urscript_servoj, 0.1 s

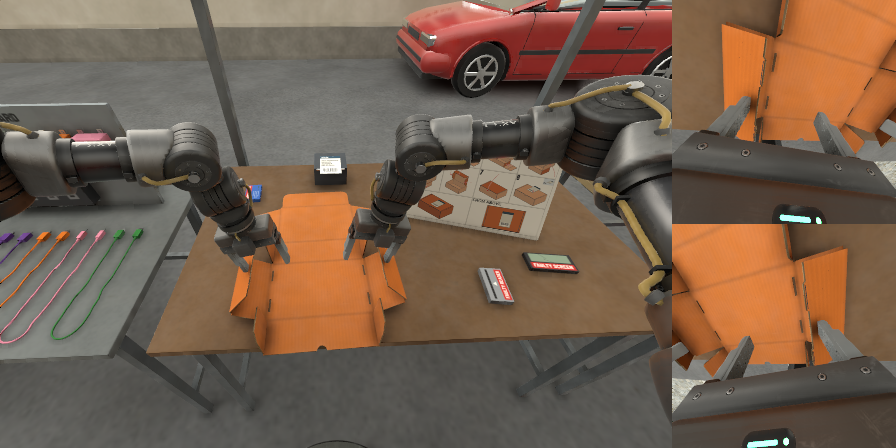R joints 101 24 -110 101 -61 10 -11, 525 -119 121, 0 21 -98, -1 -98 -21, 90. L joints 99 24 -106 99 -65 9 -14, 528 117 120, 0 -21 -98, -1 -98 21, 90. Torso joints 699. Base. Camera 131 -8 618, 71 -7 -70, -9 -100 0
servoj([1.7624, 0.4103, -1.9117, 1.7643, -1.0678, 0.1688, -0.1868]) # right
rq_move(46) # right
servoj([1.7216, 0.4107, -1.8451, 1.7356, -1.1308, 0.1571, -0.2376]) # left
rq_move(47) # left
set_torso([0.699])
set_base([0.000, 0.000, 0.0000])

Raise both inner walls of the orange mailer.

servoj([1.7519, 0.3886, -1.9027, 1.7560, -1.0618, 0.1637, -0.1738]) # right
servoj([1.7113, 0.3877, -1.8372, 1.7240, -1.1242, 0.1529, -0.2253]) # left
rq_move(48) # left
set_base([0.000, 0.000, 0.0004])
